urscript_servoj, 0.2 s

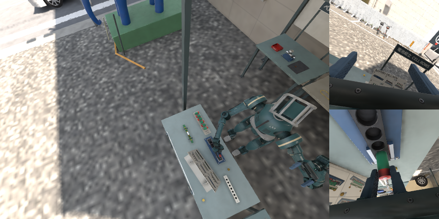R joints 57 8 -68 56 88 -58 -58, 539 79 77, 0 65 -76, -100 0 0, 25. L joints 33 77 47 134 76 -93 -130, 316 400 646, 99 8 -7, 9 -96 28, 110. Torso joints 465. Base. Camera 1011 118 1743, -7 -45 -89, -92 37 -12
servoj([0.9948, 0.1319, -1.1936, 0.9761, 1.5310, -1.0180, -1.0061]) # right
rq_move(197) # right
servoj([0.5772, 1.3426, 0.8249, 2.3357, 1.3313, -1.6286, -2.2655]) # left
rq_move(0) # left
set_torso([0.465])
set_base([0.000, 0.000, 0.0000])

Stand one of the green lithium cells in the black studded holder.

servoj([0.9878, 0.1267, -1.1970, 0.9658, 1.5225, -1.0081, -1.0148]) # right
rq_move(216) # right
